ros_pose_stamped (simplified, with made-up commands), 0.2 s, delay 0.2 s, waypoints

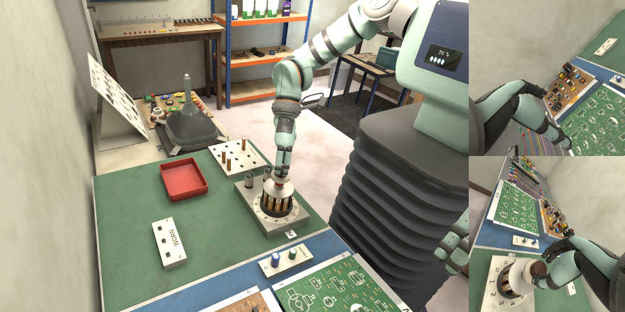R 389 -109 163, 0 0 -100, 65 76 0, 35, tips 13 16 105, 20 63 105, 6 63 105. L 397 244 316, 0 0 -100, -100 0 0, 81, tips 13 10 103, 18 -89 104, 3 -90 105. Base. Camera 715 301 562, -36 -72 -59, -90 43 2
right_pose: {position: {x: 0.3887, y: -0.1086, z: 0.1631}, orientation: {x: -0.347, y: -0.938, z: 0.001, w: 0.002}}
right_gripper: {position: 0.0349}
right_thumb: {thumb_x: 0.0125, thumb_y: 0.0157, thumb_z: 0.1047}
right_index: {index_x: 0.0201, index_y: 0.0634, index_z: 0.1048}
right_middle: {middle_x: 0.0055, middle_y: 0.0632, middle_z: 0.1050}
left_pose: {position: {x: 0.3970, y: 0.2439, z: 0.3165}, orientation: {x: 0.707, y: -0.707, z: 0.000, w: 0.000}}
left_gripper: {position: 0.0806}
left_thumb: {thumb_x: 0.0128, thumb_y: 0.0103, thumb_z: 0.1033}
left_index: {index_x: 0.0178, index_y: -0.0891, index_z: 0.1043}
left_middle: {middle_x: 0.0034, middle_y: -0.0896, middle_z: 0.1052}
base: {forward: 0.0000, left: 0.0000, turn_left: 0.000}

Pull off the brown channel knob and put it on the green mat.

right_pose: {position: {x: 0.3887, y: -0.1086, z: 0.1491}, orientation: {x: -0.345, y: -0.939, z: 0.001, w: -0.001}}
right_gripper: {position: 0.0224}
right_thumb: {thumb_x: 0.0126, thumb_y: 0.0193, thumb_z: 0.1037}
right_index: {index_x: 0.0201, index_y: 0.0547, index_z: 0.1056}
right_middle: {middle_x: 0.0055, middle_y: 0.0537, middle_z: 0.1058}
left_pose: {position: {x: 0.3970, y: 0.2441, z: 0.3167}, orientation: {x: 0.707, y: -0.707, z: 0.000, w: 0.000}}
